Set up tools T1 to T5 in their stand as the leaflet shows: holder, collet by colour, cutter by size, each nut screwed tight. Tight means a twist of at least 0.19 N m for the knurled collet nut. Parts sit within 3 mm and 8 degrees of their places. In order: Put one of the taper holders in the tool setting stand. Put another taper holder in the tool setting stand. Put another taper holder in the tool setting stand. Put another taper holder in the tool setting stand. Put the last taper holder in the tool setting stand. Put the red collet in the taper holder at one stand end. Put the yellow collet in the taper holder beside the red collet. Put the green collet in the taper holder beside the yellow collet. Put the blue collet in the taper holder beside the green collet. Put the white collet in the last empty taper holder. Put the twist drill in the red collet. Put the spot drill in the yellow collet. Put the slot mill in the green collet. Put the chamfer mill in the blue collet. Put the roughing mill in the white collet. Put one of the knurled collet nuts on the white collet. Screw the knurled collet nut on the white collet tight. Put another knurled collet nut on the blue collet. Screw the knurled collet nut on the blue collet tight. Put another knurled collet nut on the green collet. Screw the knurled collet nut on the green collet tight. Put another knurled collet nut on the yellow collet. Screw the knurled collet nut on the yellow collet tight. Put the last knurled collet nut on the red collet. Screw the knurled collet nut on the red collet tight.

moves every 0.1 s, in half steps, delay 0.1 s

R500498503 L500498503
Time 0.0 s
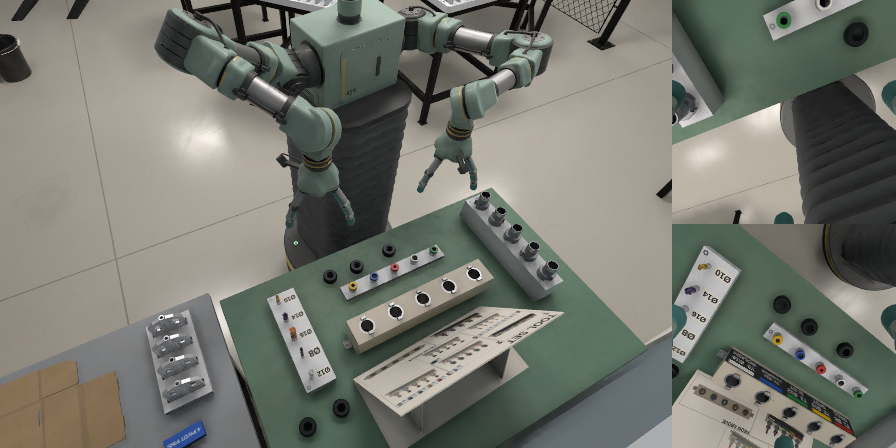C553 R491681398500600500583500555142t500418647i571541647m429541647e432594426 L575695437500600500417500445142t500582647i571459647m429459647e624635488

B501498496
B504494486
B508489471
B512483457
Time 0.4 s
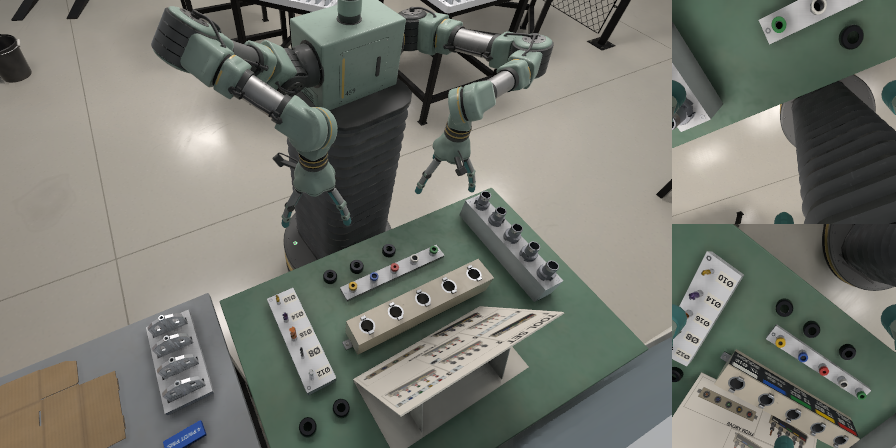C553 R486681397500600500585500552142t500418647i571541647m429541647e427595426 L571695433500600500415500448142t500582647i571459647m429459647e621635481

B515478445
B517474436
R494498500 B519471428
B520469424
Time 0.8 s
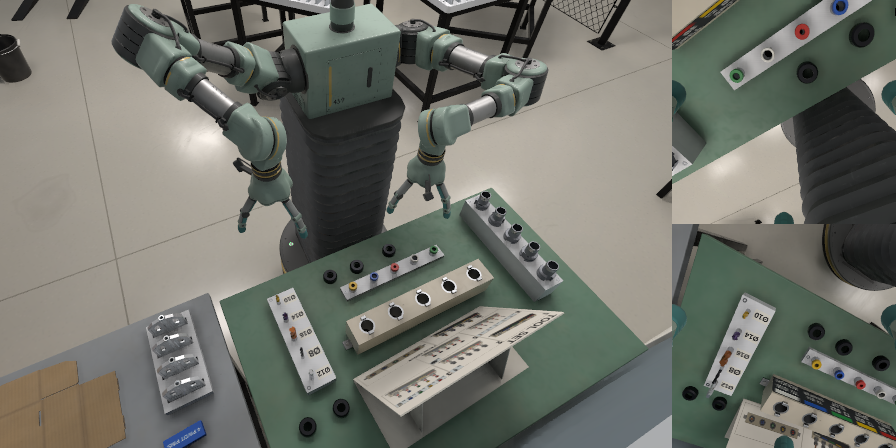C553 R457682391500600500593500536142t500418647i571541647m429541647e405595431 L547695411500600500407500464142t500582647i571459647m429459647e606635450

B520469423
B519470426
B518472431
B516475438
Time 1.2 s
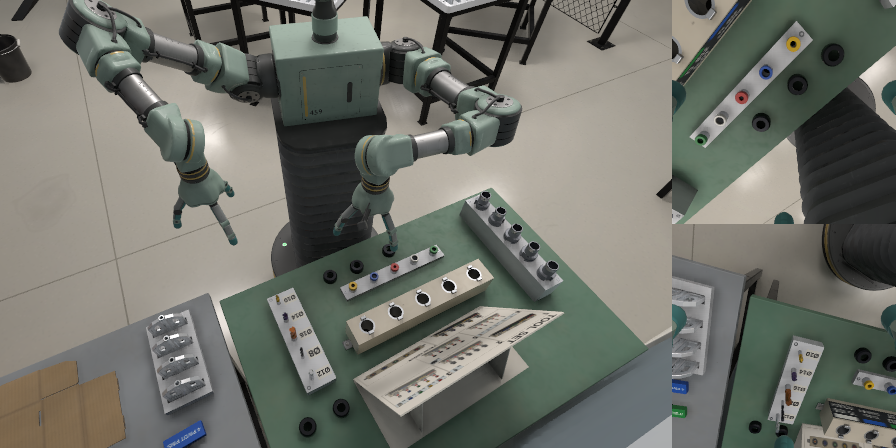C553 R422682391500600500599499515142t500418647i571541647m429541647e380594442 L514695391500600500401500485142t500582647i571459647m429459647e580635417

B514479449
B510485462
B506491476
hold
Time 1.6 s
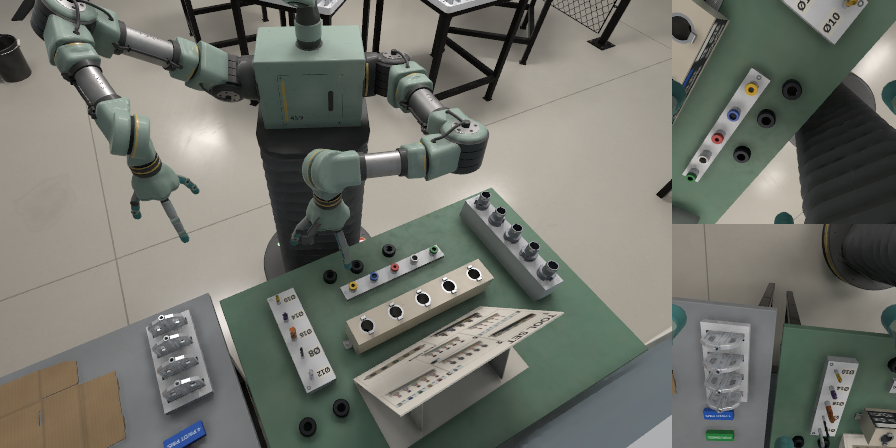C553 R403682395501600500600499503142t500418647i571541647m429541647e368594450 L494695384501600500400501497142t500582647i571459647m429459647e564635402

hold
hold
R501498501
hold
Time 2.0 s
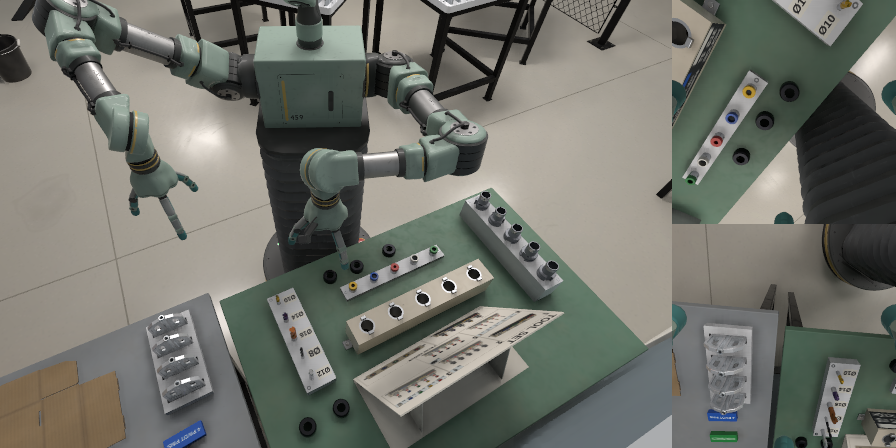C553 R404681395500600500600500503142t500418647i571541647m429541647e368594450 L496695384500600500400500497142t500582647i571459647m429459647e563635401

hold
hold
hold
hold
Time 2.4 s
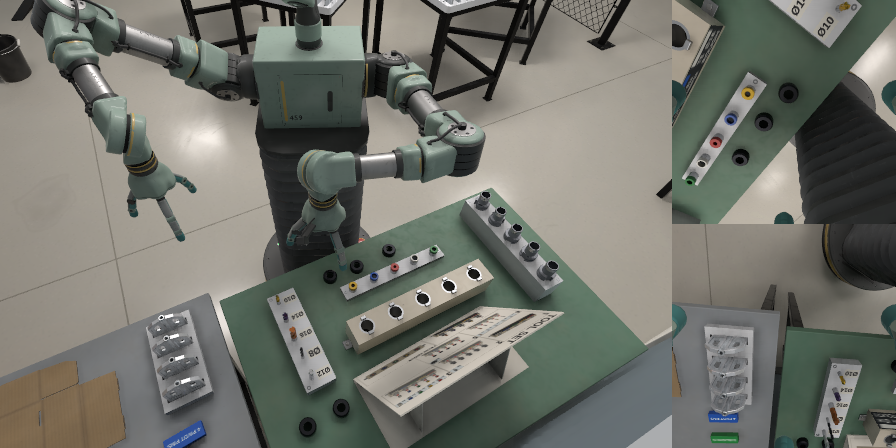C553 R403682395500600500600500503142t500418647i571541647m429541647e368594450 L494695384500600500400500497142t500582647i571459647m429459647e563635401

hold
hold
hold
L535504513500496500500t500495500i495503500m505503500
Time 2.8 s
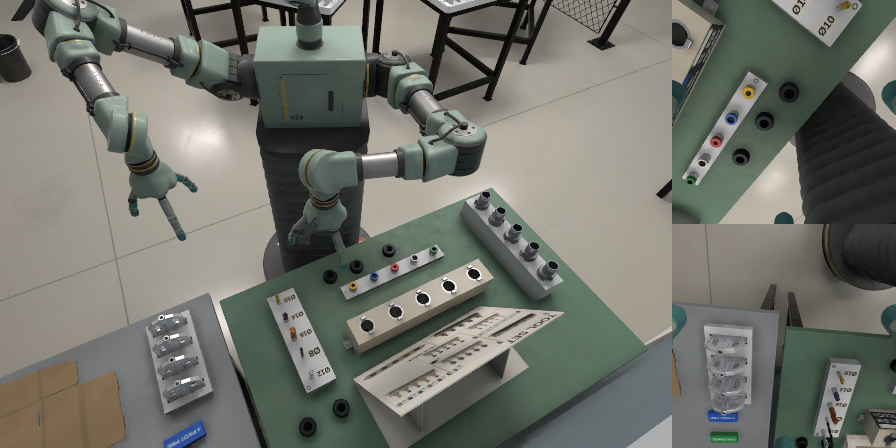C553 R403681395500600500600500503142t500418647i571541647m429541647e368594450 L495695384500600500400500497142t500582647i571459647m429459647e563635401

L573510526500492500500t500488500i489506500m511506500
L610516538500488500500t500488500i490506500m510506500
L624518541500488500500t500491500i491505500m509505500
L628520543500486500500t500494500i490506500m510506500
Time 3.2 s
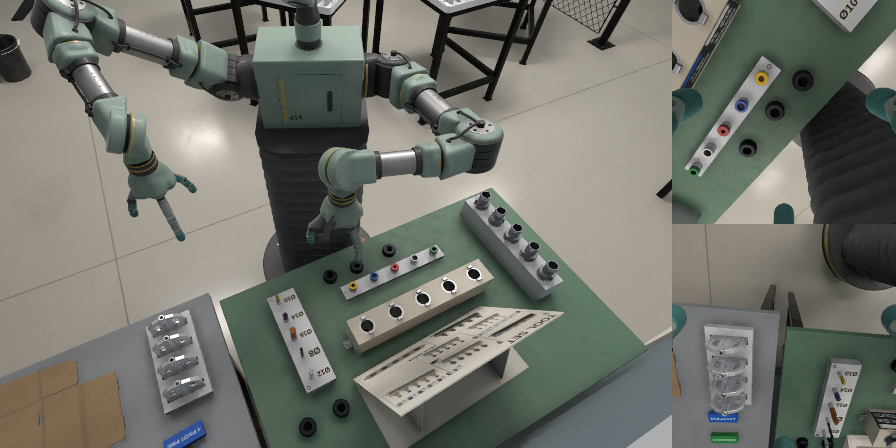C553 R403681395500600500600500503142t500418647i571541647m429541647e368594450 L510698389500600500400500491121t500569647i559466647m441466647e578637407

L625520543500486500500t500495500i490506500m510506500
L624520544500486500500t500495500i491505500m509505500
L624520544500486500500t500493500i490506500m510506500
L625520543501486499500t500492500i490506500m510506500
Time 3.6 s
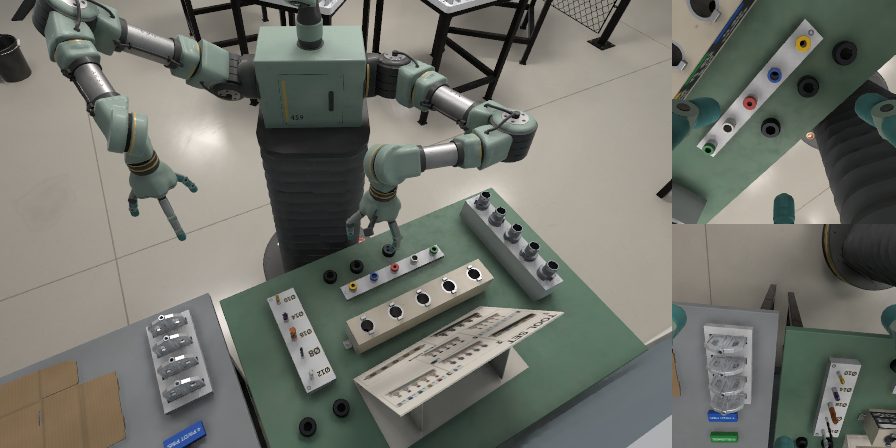C553 R403681395500600500600500503142t500418647i571541647m429541647e368595450 L532701396500600500401500483099t500562647i548472647m452472647e599640420

L625520543501486499500t500492500i490506500m510506500
L625520543501488499500t500492500i490506500m510506500
L625520546500488500500t500491500i491505500m509505500
L624520547500486500500t500491500i495503500m505503500
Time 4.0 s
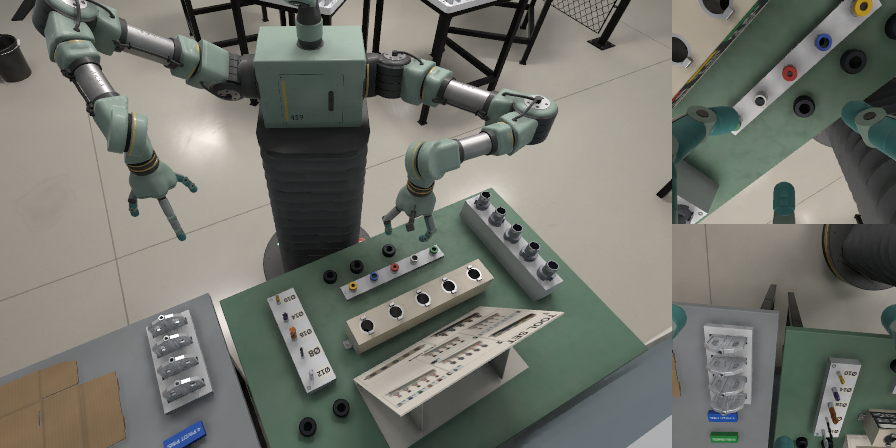C553 R403681395500600500600500503142t500418647i571541647m429541647e368595450 L554705403500600500403500475073t500551647i536479647m464479647e615643438

L621520553500486500500t500489500i496502500m504502500
L617520557501486499500t500496500
L614520562501486499500t500494498i489506497m511506497
L609520569500486497500t500496500i499500500m501500500
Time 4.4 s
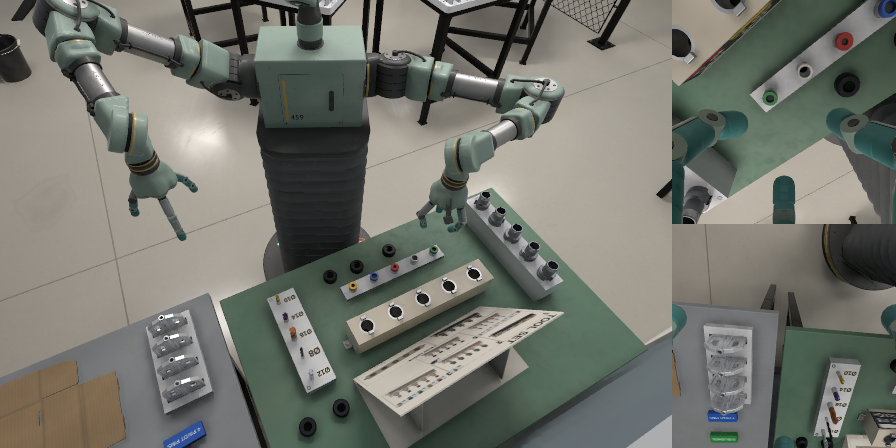C553 R404681395500600500600500503142t500418647i571541647m429541647e368595450 L575709412499600500406500467059t500542647i530482646m470482646e626647461

L608520576499486499500t500493499i494503498m506503498
L604520583499486499500t500497501i505498501m495498501
L599520588500486500500t500499500
L594520590501486499500
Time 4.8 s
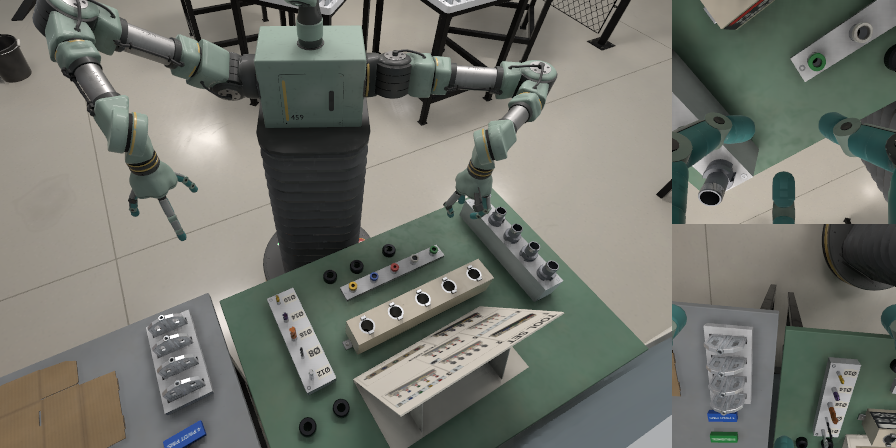C553 R404681395500600500600500503142t500418647i571541647m429541647e368595450 L594713426500600499409499459055t500537647i530483646m470483646e631652487

L591520593501486499500
L589518595501486499500e481520630
L588518593500486500500
L572520580500488500500
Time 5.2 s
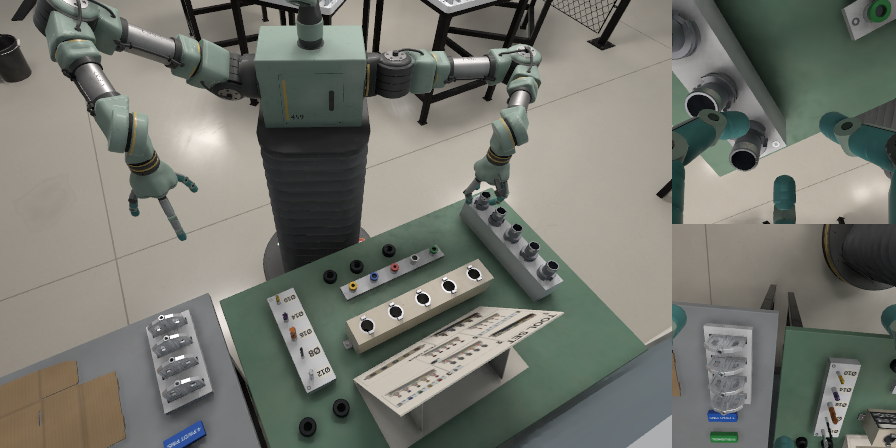C553 R404681395500600500600500503142t500418647i571541647m429541647e368595449 L610717442499600500413499451058t500537646i532482647m468482647e628655510

L557522562501490499500
L533516537
hold
hold
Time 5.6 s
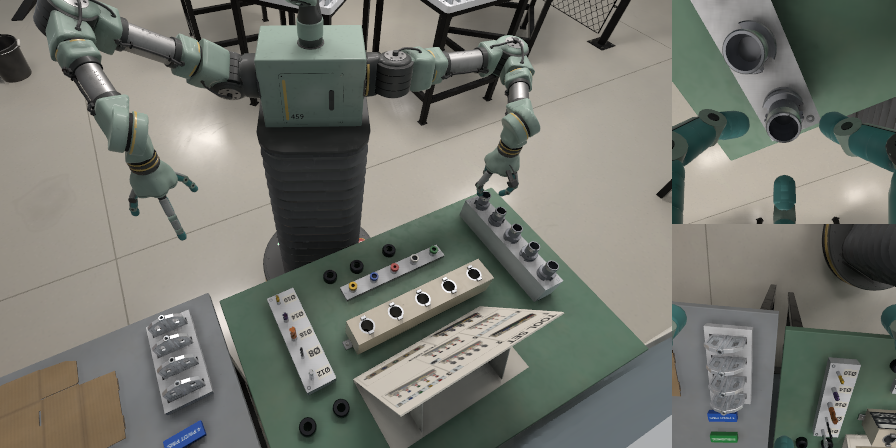C553 R404681395500600500600500503142t500418647i571541647m429541647e368595449 L618721450500600500415500448058t500537646i532482647m468482647e625655519

hold
hold
hold
hold
L497496503
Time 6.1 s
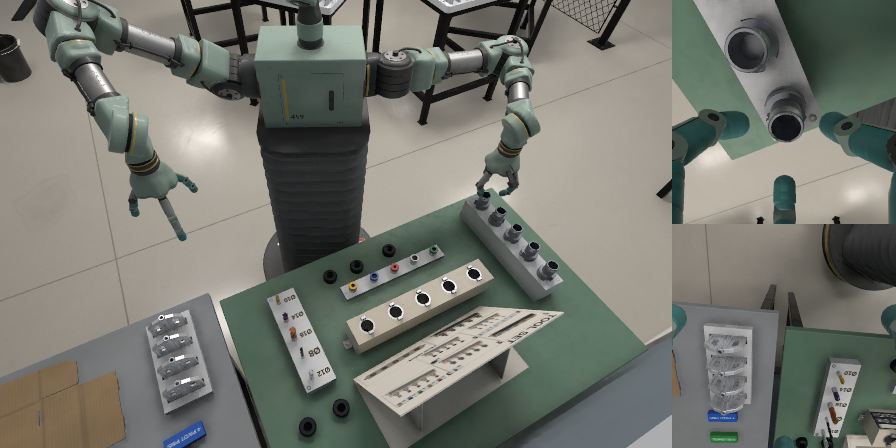C553 R404681395500600500600500503142t500418647i571541647m429541647e368595449 L618721450500600501415500448058t500537646i532482647m468482647e625655519

L497494503
hold
hold
hold
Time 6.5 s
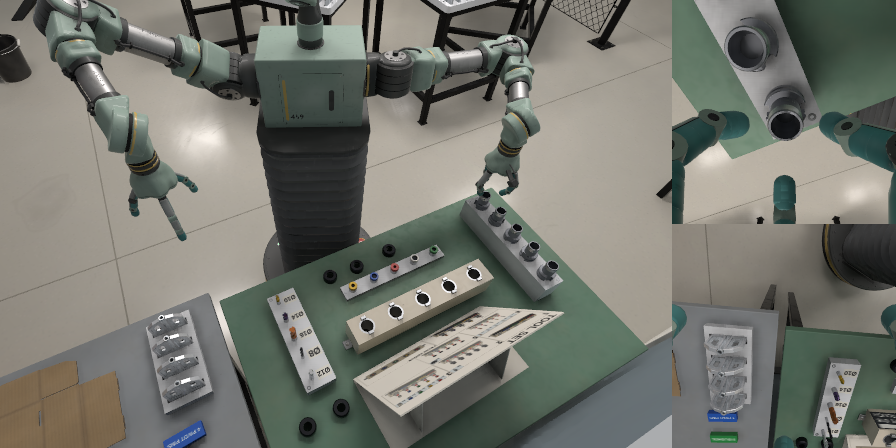C553 R404681395500600500600500503142t500418647i571541647m429541647e368595449 L618720450500600501415500448058t500537646i532482647m468482647e625655520

L499506504499534501500t500496500i496502500m504502500
L497516503499568501500i495502500m505502500e501492499
L499526501497598500500t500495500e501492496
L497530500499612499500t500496500i496502500m504502500e504490490
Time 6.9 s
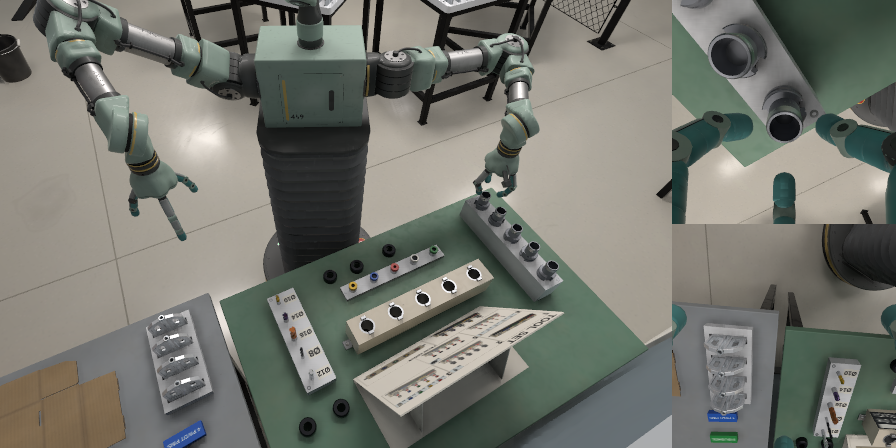C553 R404681395500600500600500503142t500418647i571541647m429541647e368595449 L618723450500600500403500477049t500533646i528484647m472484647e625654520

L499530501499618499500t500496500i496503500m504503500e504486487
L497530503500620500500t500496500i496503500m504503500e506482486
L499528501500612500500t500496500i496502500m504502500e506486486
L499524501500598500500t500496500i496502500m504502500e506488486
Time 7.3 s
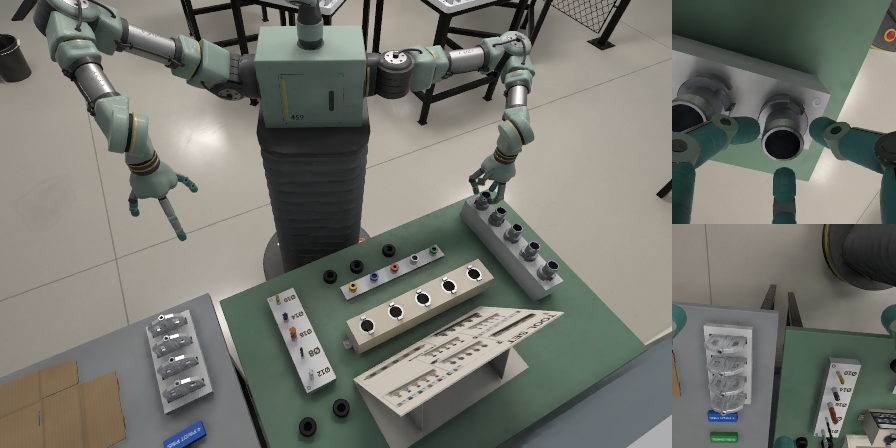C553 R404681395500600500600500503142t500418647i571541647m429541647e368595449 L618729450500600500411500546039t500528646i524487647m476487647e626651518

L499516501500566500500t500496500i496502500m504502500
Lt500496500i496502500m504502500
Lt500496500i496502500m504502500
Lt500496500i500500499m504502500
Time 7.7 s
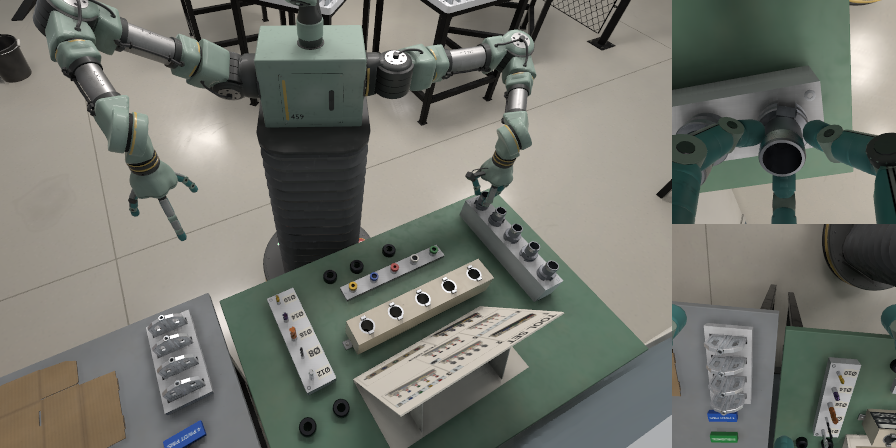C553 R404681395500600500600500503142t500418647i571541647m429541647e368594449 L618731450500600500428500570030t500523646i520488647m481489647e626650517

Lt500496500i501500500m505503500
Lt500499500i497502499m502501499
Lt500493497i487508495m510506495
Lt500487494i480512490m517510490
Lt500486493i479512489m519511489
Lt500486493
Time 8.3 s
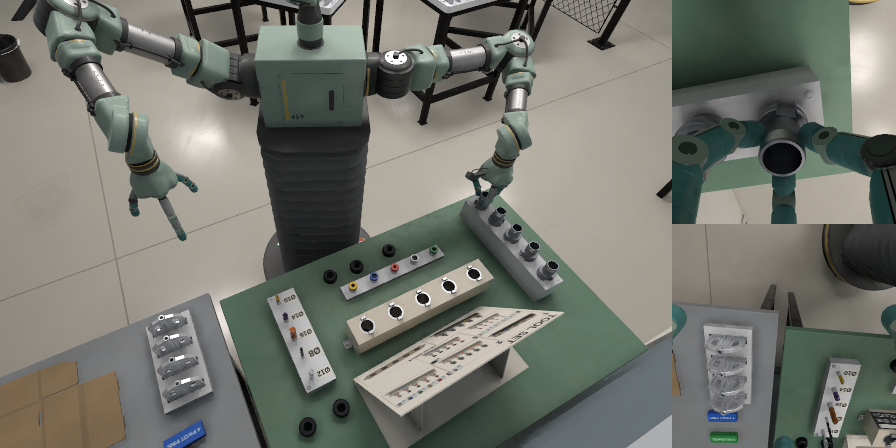C553 R404681395500600500600500503142t500418647i571541647m429541647e368594449 L618731450500600500428500569025t500520646i519488646m483490646e626650517

Li479512489m519511489
L499492501t500485493i479513488m520511488
L499462501i478513488
L499426501i478514487m521512487
L497388503t500483491i476515485m523513485e493482521
L493368498499498499500t500481490i474516483m525514484e494482511
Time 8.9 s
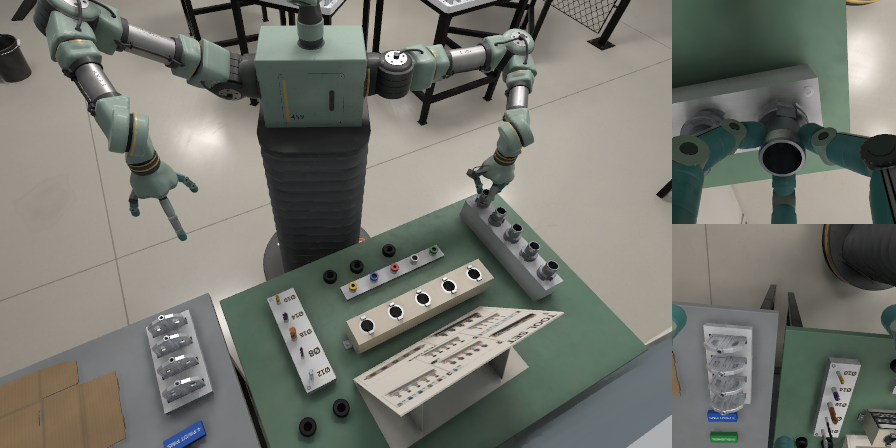C553 R404681395500600500600500503142t500418647i571541647m429541647e368594449 L618724450500600500428500569025t500520646i519489646m483490646e625648519

L472386477500486500500e507492476
L448418450500472500500
L423458421501458501500
L411480405500450500500
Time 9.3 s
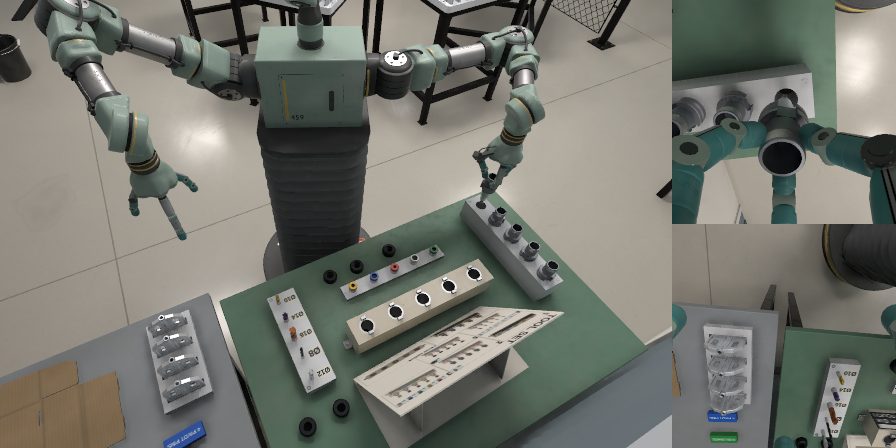C553 R404681395500600500600500503142t500418647i571541647m429541647e368595449 L613707445500600500421500562025t500520646i519489646m483490646e628648511

L404492401500446500500
L401494401499446499500
L401496404500446500500
L401496404500446500500
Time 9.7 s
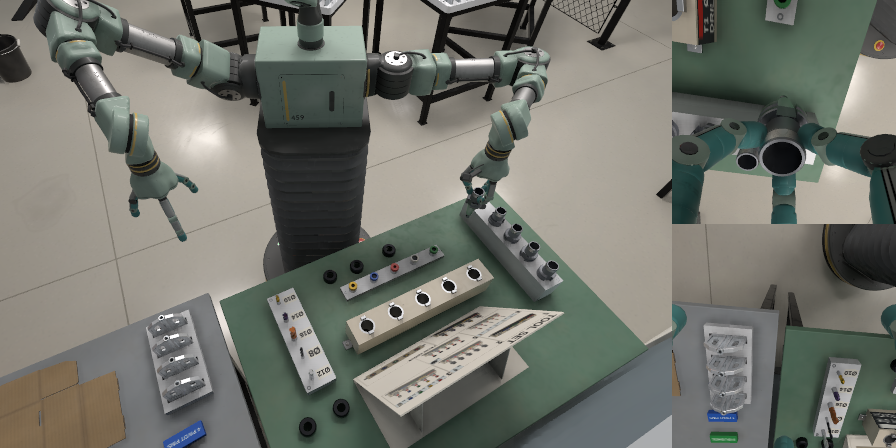C553 R404681395500600500600500503142t500418647i571541647m429541647e368595450 L596706427500600500406500534025t500520646i519489646m483490646e630650485

L402496403499444501500e481508343
L404494401497444500500e467506348
L404494401497444500500e455504351
L402494403500446500500
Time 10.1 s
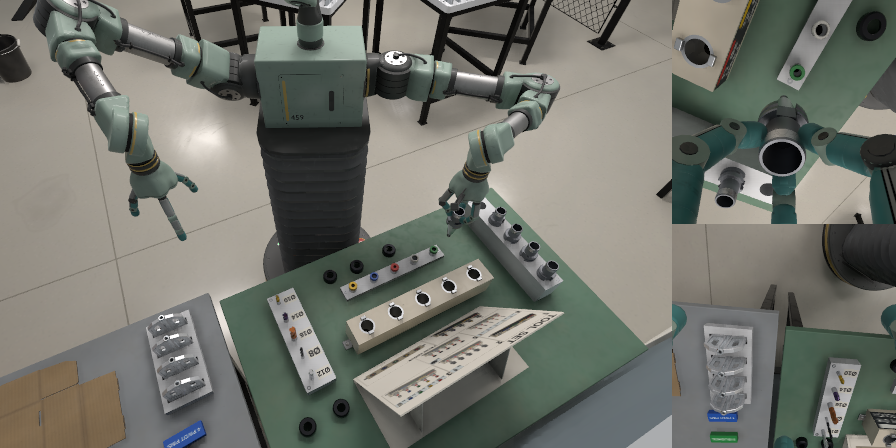C553 R404681395500600500600500503142t500418647i571541647m429541647e368594450 L579706410500600500400500501025t500520646i519489646m483490646e625652458

L402494403500446500500
L402494403499446501500
L402494403497444500500
L402494403497446500500
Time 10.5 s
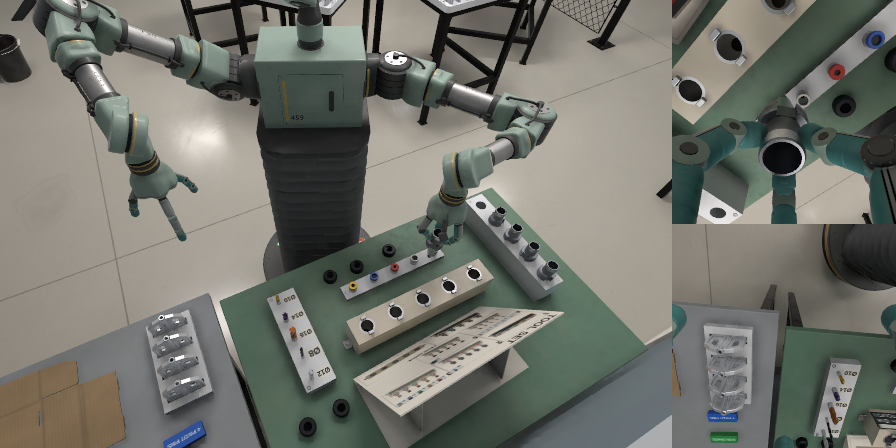C553 R404681395500600500600500503142t500418647i571541647m429541647e368594450 L562706392500600501405500469025t500520646i519489646m483490646e614654435

L404494401499446499500
L405494403500446500500
L405494403499446501500
L405494403497446500500
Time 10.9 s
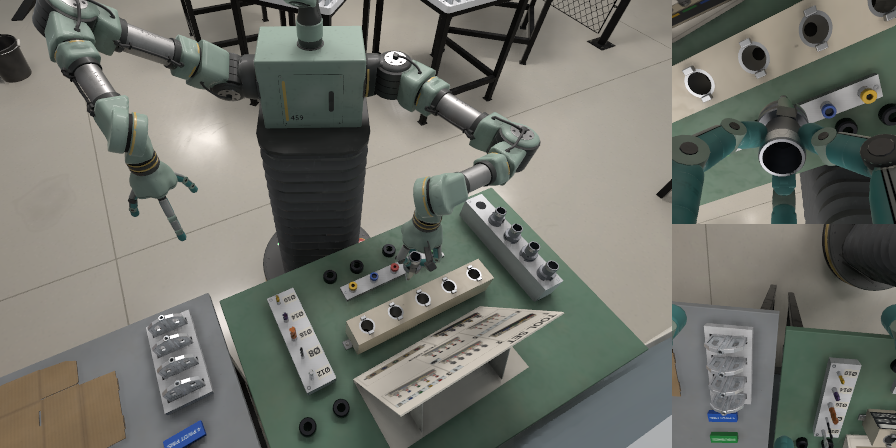C553 R403681395500600500600500503142t500418647i571541647m429541647e368594450 L545706374500600501421501439025t500520646i519489646m483490646e597655417

L404494404497446500500
L405496405497446500500
L416500417497450500500m525513485
L433504431497456500500
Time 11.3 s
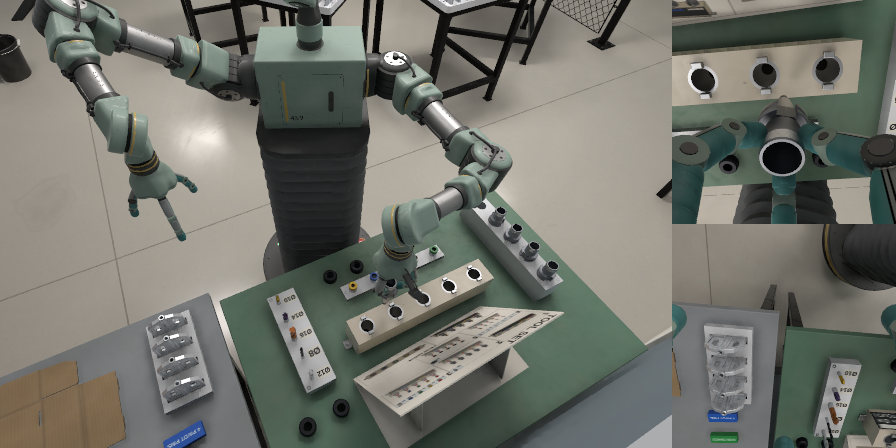C553 R403681395500600500600500503142t500418647i571541647m429541647e368594450 L528707357500600501445500417025t500520646i519489646m483490646e576656405

L460504458497472500500
hold
hold
hold
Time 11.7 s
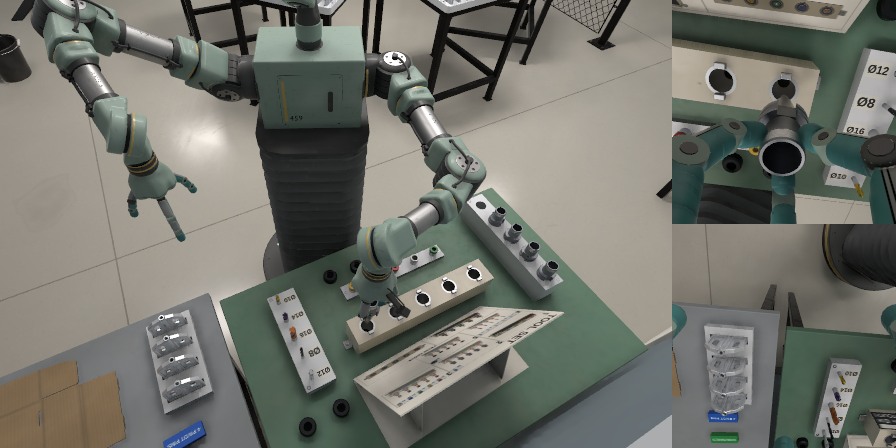C553 R403682395500600500600500503142t500418647i571541647m429541647e368594450 L521708349500600500459500409025t500520646i519489646m484490646e569657402

L503494503500500500500
hold
hold
L501518501
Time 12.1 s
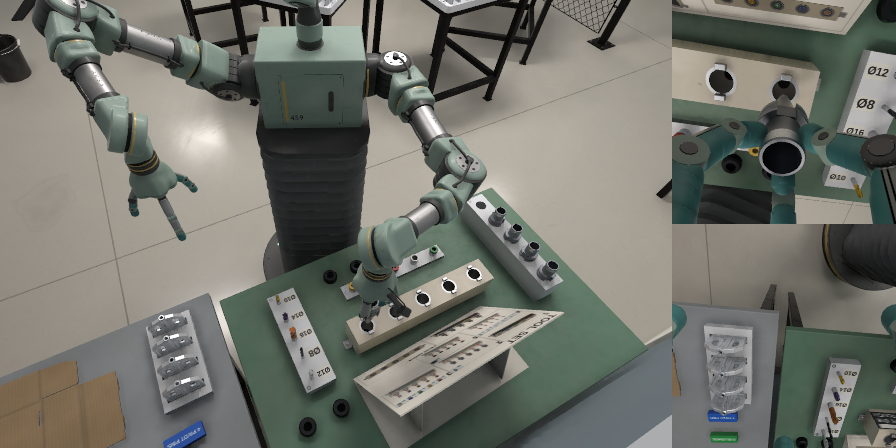C553 R403681395500600500600500503142t500418647i571541647m429541647e368594450 L521708349500600500459500409025t500520646i519489646m484490646e568657402

L501546501500498500500
L503576503e490560504
L503586503
L503578503
